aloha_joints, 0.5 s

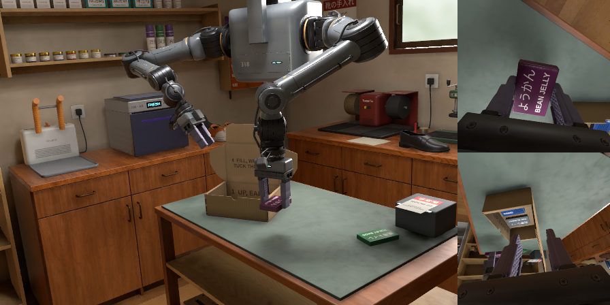R joints 68 65 -90 135 -52 -1 52, 291 -124 1052, -8 57 -82, -98 -18 -2, 40. L joints 85 41 -114 94 -63 -6 -37, 477 254 949, 1 0 -100, 0 -100 0, 54. Torso joints 719. Base. Camera 1471 839 1359, -79 -58 -22, -58 81 -7
[1.486, 0.716, -1.987, 1.641, -1.103, -0.103, -0.651, 0.58, 1.186, 1.137, -1.579, 2.350, -0.906, -0.021, 0.899, 0.43, 0.719, 0.000, 0.000, 0.000]

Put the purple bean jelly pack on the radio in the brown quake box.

[1.421, 0.515, -1.915, 1.808, -1.190, -0.226, -0.206, 0.55, 1.185, 1.138, -1.579, 2.350, -0.905, -0.022, 0.898, 0.43, 0.718, 0.000, 0.000, 0.000]
